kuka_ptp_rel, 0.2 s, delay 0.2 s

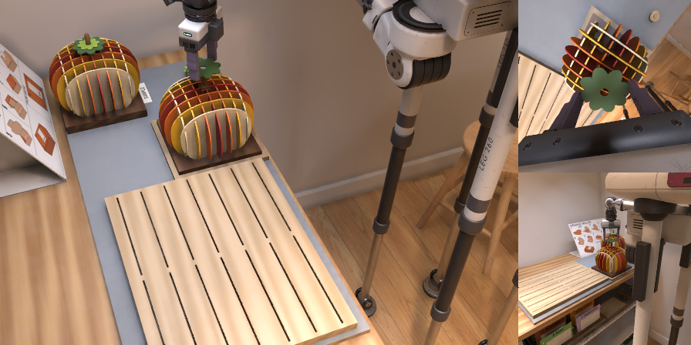R joints 88 105 -77 110 -71 97 -111, 627 -225 234, 0 0 -100, -70 -72 0, 73. Torso joints 680. Base. Camera 926 901 1016, -26 -68 -69, -94 35 1

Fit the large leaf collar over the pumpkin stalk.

PTP_REL {A1 0.03, A2 -1.07, A3 -1.45, A4 1.00, A5 -1.45, A6 -1.16, A7 0.46}
GRIP(63.2)
